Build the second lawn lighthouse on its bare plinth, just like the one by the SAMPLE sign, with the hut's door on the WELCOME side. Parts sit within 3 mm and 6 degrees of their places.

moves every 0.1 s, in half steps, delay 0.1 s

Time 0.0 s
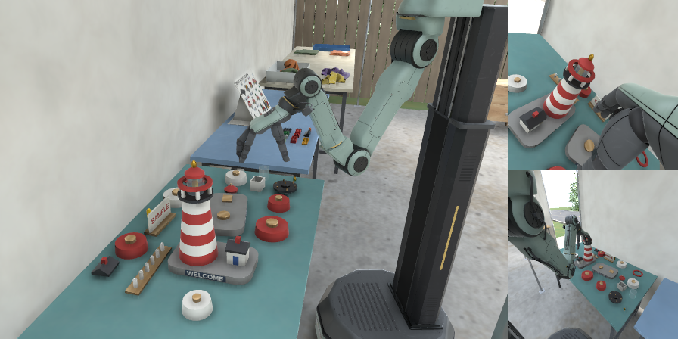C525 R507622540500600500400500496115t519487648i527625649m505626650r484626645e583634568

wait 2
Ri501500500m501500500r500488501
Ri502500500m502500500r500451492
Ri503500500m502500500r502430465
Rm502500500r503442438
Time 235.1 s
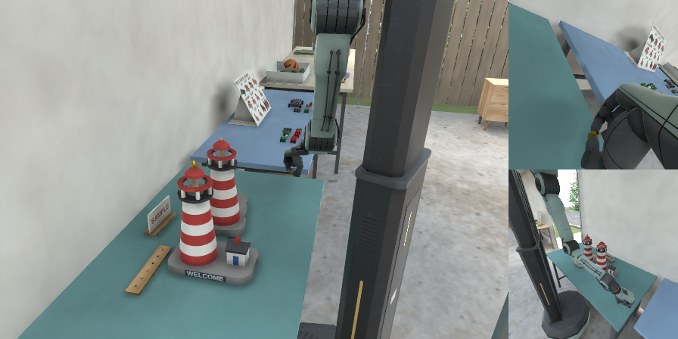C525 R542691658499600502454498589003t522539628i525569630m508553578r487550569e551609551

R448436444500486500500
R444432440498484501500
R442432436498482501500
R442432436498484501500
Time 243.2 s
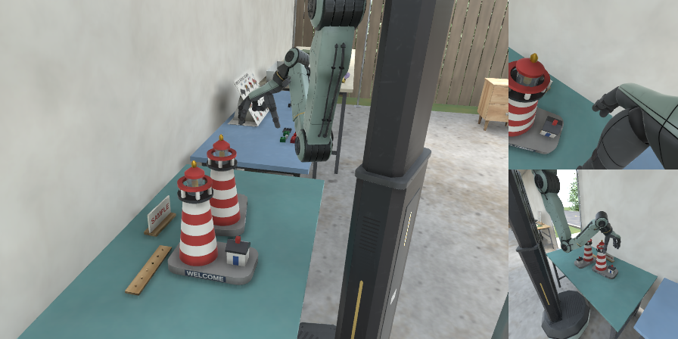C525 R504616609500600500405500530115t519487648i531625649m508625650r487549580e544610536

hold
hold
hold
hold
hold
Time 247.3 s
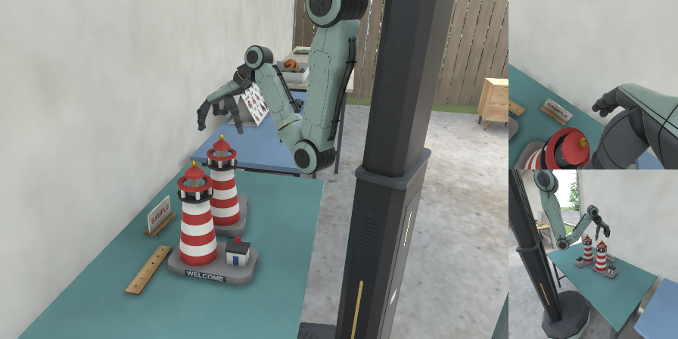C525 R471610570501600500404501529115t519488648i531624649m508625650r487549580e543611518

R500550500
R500548500
R500550500500500500500
R500550500
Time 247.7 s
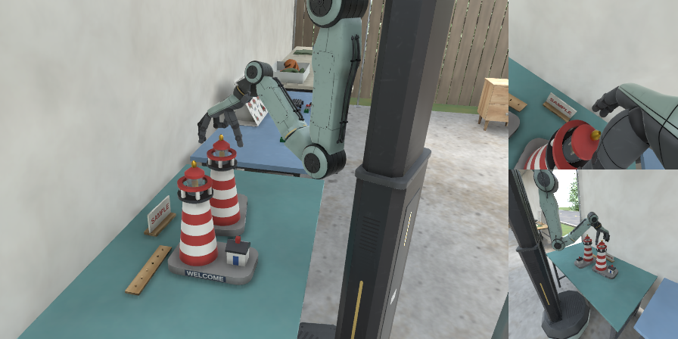C525 R471620570500600500404500529115t519488648i531624649m508625650r487549580e549611512

R502546499
R502526499
R500508500
hold
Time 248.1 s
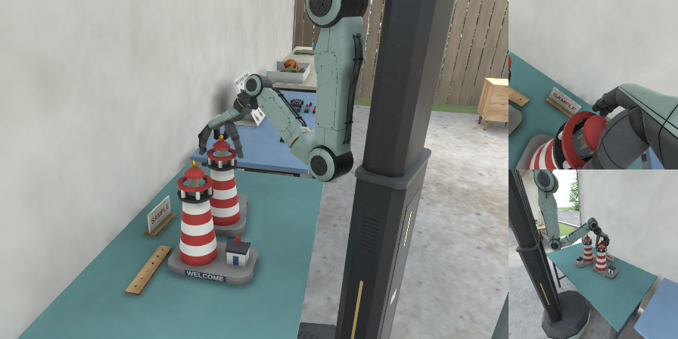C525 R471631570500600500404500529115t519488648i531624649m508625650r487549580e552611507

Rt500506501i500496501m500498500
Rt500509501i500492501m500495500
Rm500495500
Rt500505500i500495500m500495500
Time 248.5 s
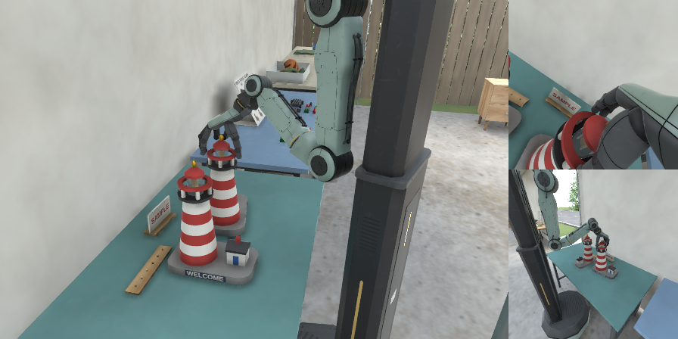C525 R471631570500600500404500529106t520495649i531618650m508622650r487549580e552611507

Rt500505500i500496500m500495500
Rt500506500i500496500m500495500
Rt500501500i500501500m500495500
Rm500495500
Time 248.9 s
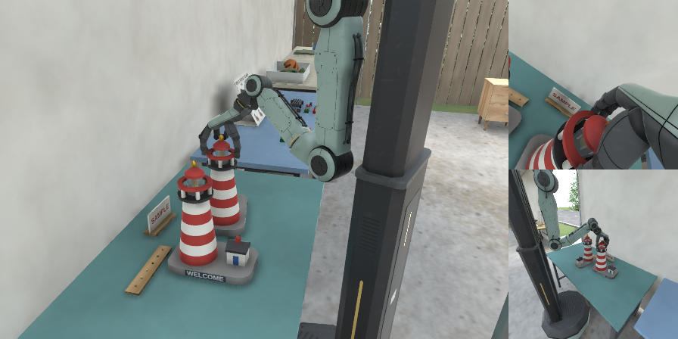C525 R471631570500600500404500529097t520499648i531615650m508616650r487549580e552611507

Rt500505500i500498500m500499500
Rt500510501i500495500m500498500r500500498
Rt500514501i500494500m500497500r500500496
Ri500494501m500495500
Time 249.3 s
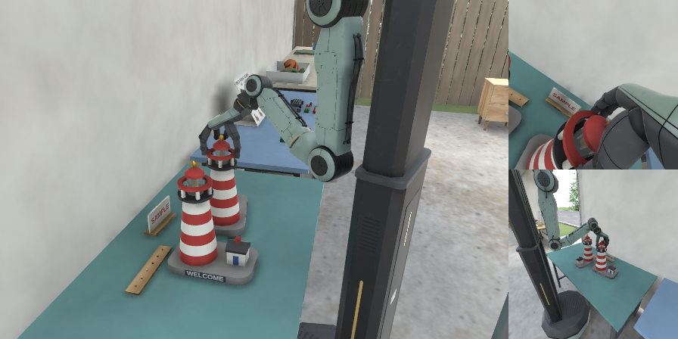C525 R471631570500600500404500529096t520500648i531615650m508615650r487549578e552611507

Ri499494501r500500496
Rr500500497
Rr500500497
Rr500501497
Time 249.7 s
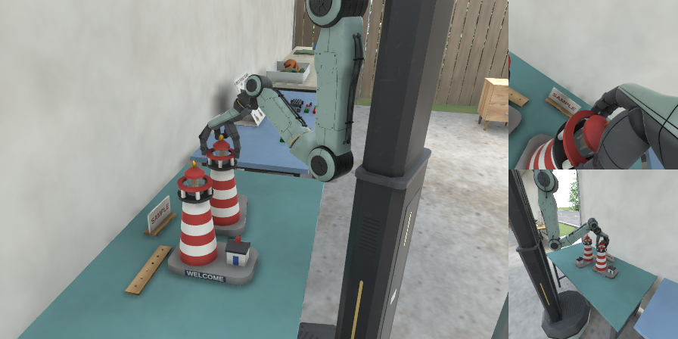C525 R471631570500600500404500529095t520501648i531615650m508615650r487549574e552611507

hold
Rr500501497
R501500502
R503500503r500501497
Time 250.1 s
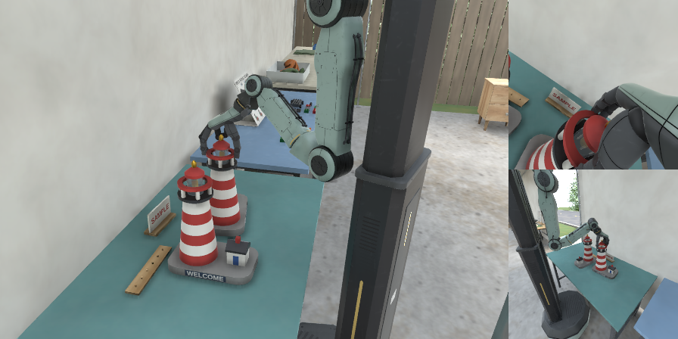C525 R471631570500600500404500529095t520501648i531615650m508615650r487550571e552611507

R504500505
R504500505
R503500503
hold
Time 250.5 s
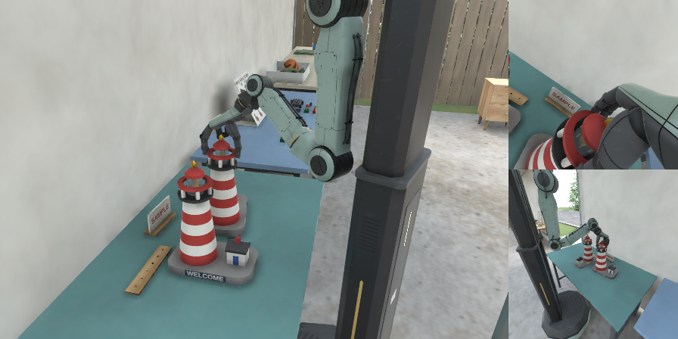C525 R472631571500600500404500529095t520501648i531615650m508615649r487551568e552611508

hold
hold
R503500500
R506500501
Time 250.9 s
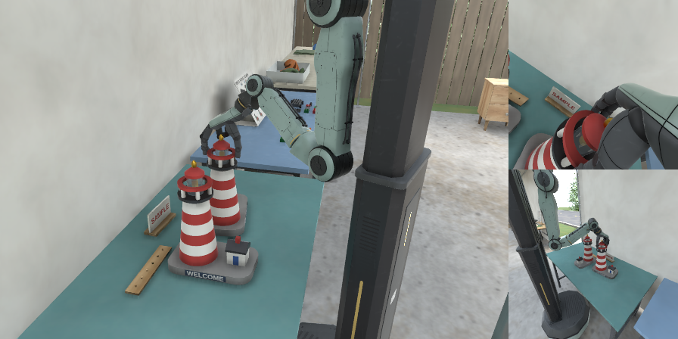C525 R472631571500600500404500529095t520501648i531615650m508615649r487551568e552611508

R506500501
R506500501
hold
hold
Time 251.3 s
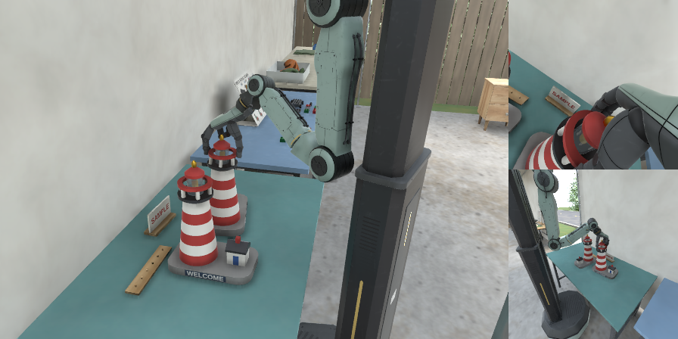C525 R473630571500600500404500529095t520501649i531615650m508615649r487551568e552611507

hold
R499500498
R497500497
R499500496
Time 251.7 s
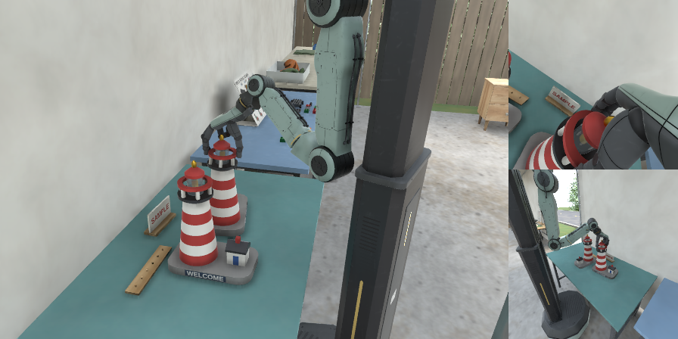C525 R473631571500600500404500529095t520501649i531615650m508615649r487551568e552611507

R499500496
hold
hold
hold
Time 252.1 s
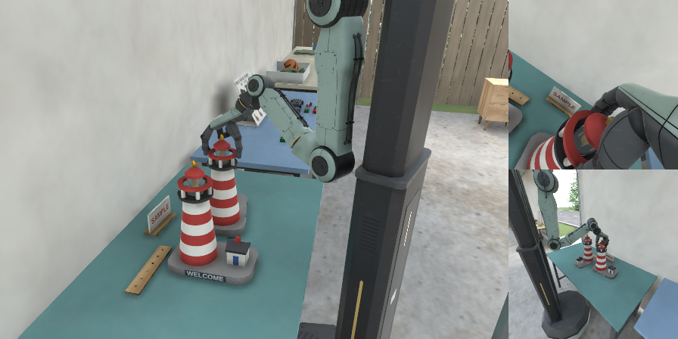C525 R473631570500600500404500529095t520501649i531615650m508615649r487551568e553611507

Rt500506500i500497500m500497500
Rt499500500i500499500m500499500
Rt500499500i500501500m500501500
hold
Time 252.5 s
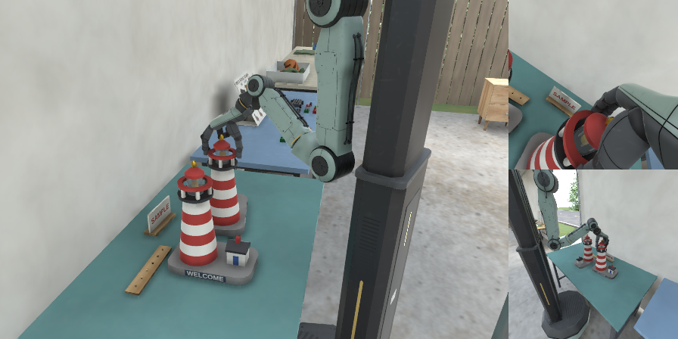C525 R473631570500600500404500529097t519499648i531615649m508616649r487551568e553610507

Rt501500500i500501500m500502500
Rt500499500i500501500
Rt500495500i500505500m500505500r500500501
Rt500491500i500504501m500508500r500498506
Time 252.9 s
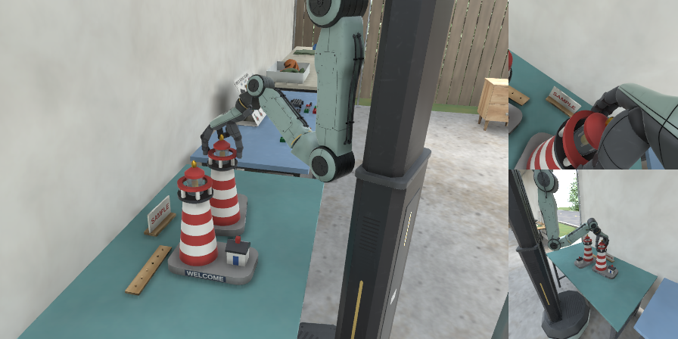C525 R473631570500600500404500529100t520498648i531617649m508618649r487551568e553610507

Rt500491499i500507499m500507500r500499506
Ri500504499r500499507
Rt500498500i500502500m500501500r500499506
Rt500499500r500499505
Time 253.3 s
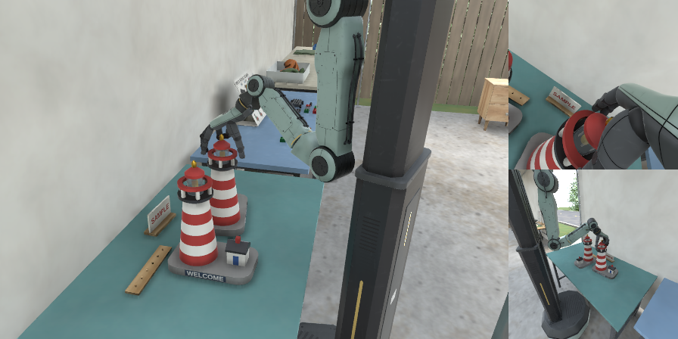C525 R473631570500600500404500529115t519488647i531625649m508625650r487549575e553610507

Rm500499500
hold
Rr500500501
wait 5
R500484500
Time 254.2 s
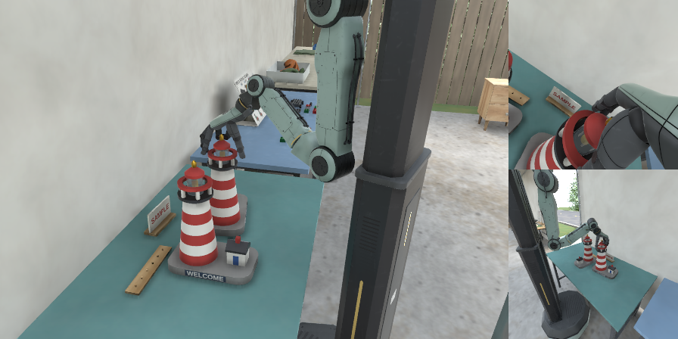C525 R473631570500600500404500529115t519488648i531624650m508625650r487548580e553610507

R500456500
R498438501
R498434501
R500434500
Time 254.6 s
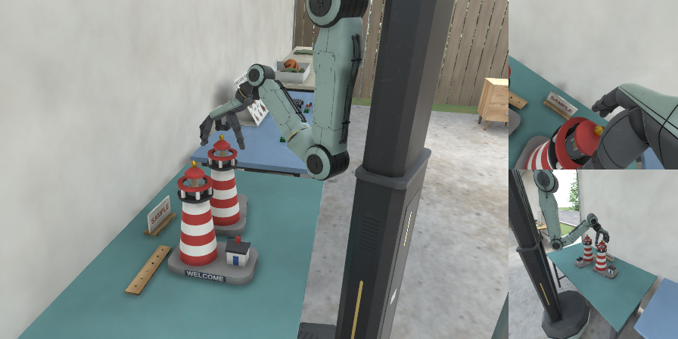C525 R473621570500600501404500529115t519488648i531624650m508624650r487548580e550611510

R500434500
R500450500
R500476500
hold
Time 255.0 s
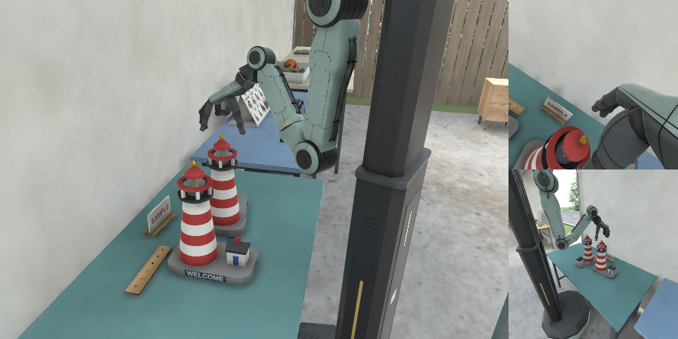C525 R473608570500600501404500529115t519488648i531624650m508624650r487548580e543611518

hold
hold
R502482514500502500500t500507501i500497500m500496500
R504468533500508500500t500509501i500493500m500492500
R506482560500516500500i500491500m500490500
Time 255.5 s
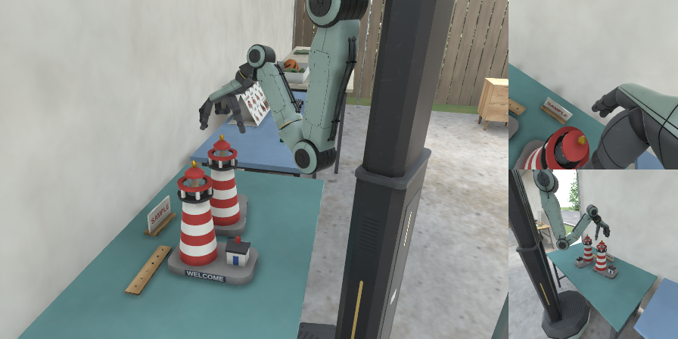C525 R473607571500600500404500529115t520490648i531623650m508623650r487548580e541611520

R509506583500522500500t500505500i500495500m500494500
R513520593500520500500t500505500i500495500m500494500
R520522596500514500500t500503500i500499500m500498500
R536510593502504499500t500512501i500493501m500493500r500500498
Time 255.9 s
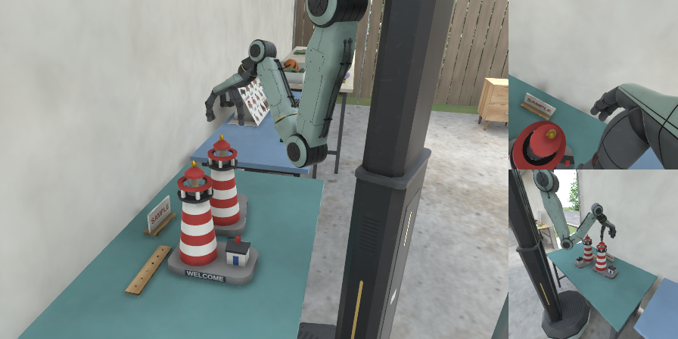C525 R475606588500600500409500542096t520499649i531614650m508614650r487548580e538609528

R551496590503492500500t500501500i500498500m500499500r500501500
R561488582501482502500t500507500i500496500m500496500r500500499
R564488574502478499500t500496499i500501499m500502500r500500501
R550502554502482499500
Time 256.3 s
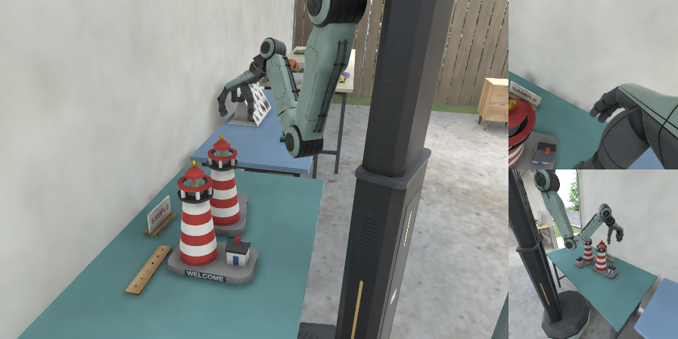C525 R485607607499600500407499538086t520505649i531609650m508609650r487549579e537607541

R533516533500488500500i500502500
R514514514t500498500
hold
hold
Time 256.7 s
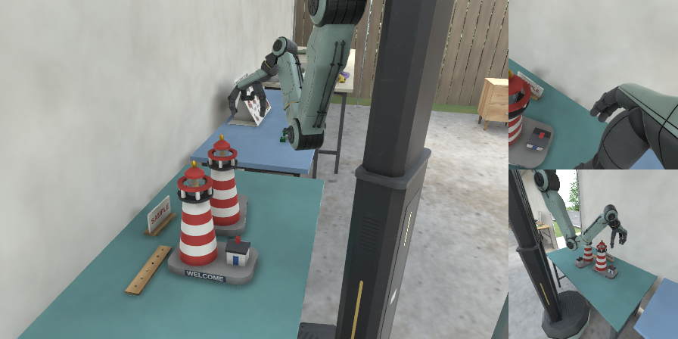C525 R493608616499600500404499528090t519502648i531611650m508611650r487548580e539605547

hold
hold
hold
hold
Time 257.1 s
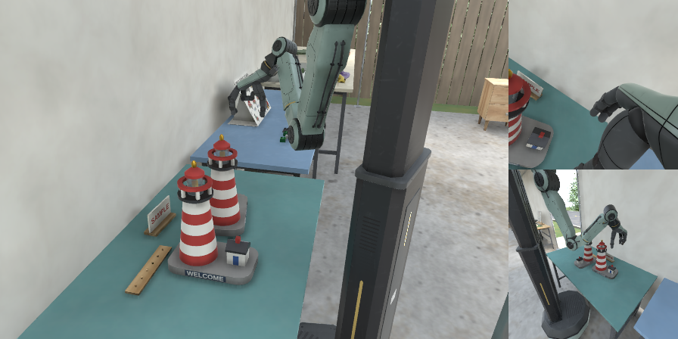C525 R493608616499600500404499529090t519502648i531611650m508611650r487548580e539605547

hold
hold
hold
hold
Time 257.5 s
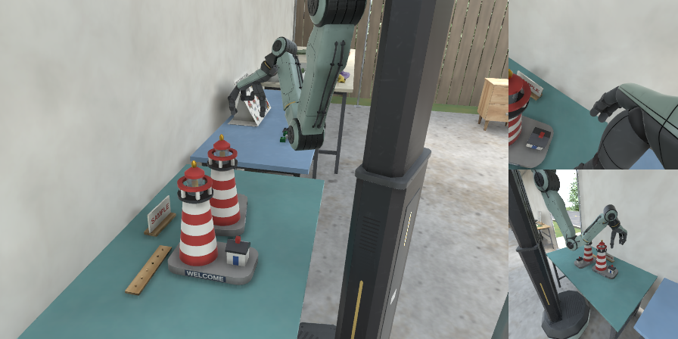C525 R493608616500600500404500529090t519502648i531611650m508611650r487548580e539605547

hold
hold
hold
hold
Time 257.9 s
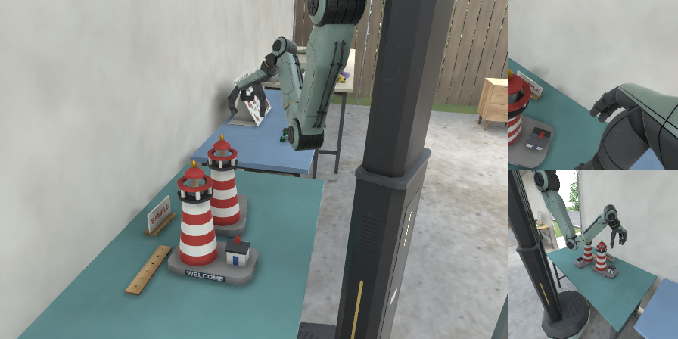C525 R493608616500600500404500529090t519502648i531611650m508611650r487548580e539605547

done
